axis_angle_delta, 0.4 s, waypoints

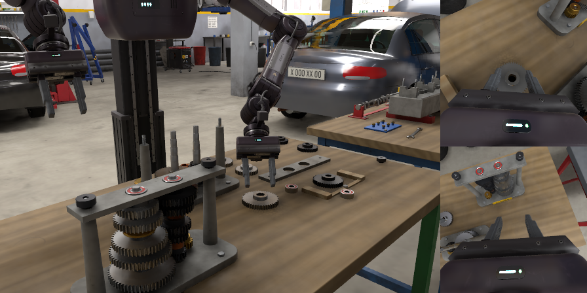R 456 -353 283, 57 0 -82, 0 -100 0, 50. L 527 77 56, 59 -35 -73, -50 -86 0, 53. Base. Camera 1292 -513 439, -82 50 -29, 53 85 -1

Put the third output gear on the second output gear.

right position: 0.0 0.0 0.0
left position: 0.1 0.0 -2.8; rotation: 0.21 -0.52 0.83 0.1
base: 0.0 0.0 0.0
